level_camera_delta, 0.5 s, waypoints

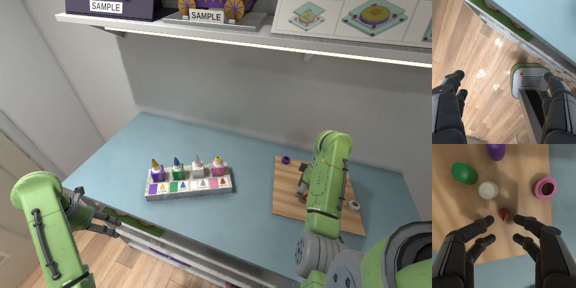R 342 641 385, 0 100 0, -48 0 -88, 31, tips 19 -23 147, 18 24 147, -18 23 147, -18 -23 147. L -391 616 219, 0 100 0, 99 0 17, 126, tips 18 74 147, 18 -74 147, -18 -74 147, -18 74 147. Base. Head -10 45. Camera 691, 0 71 71, 100 0 0

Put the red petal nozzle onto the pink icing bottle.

R500527500500500500501t500500500i500500500m500500500r500500500 L500500500 B500500500
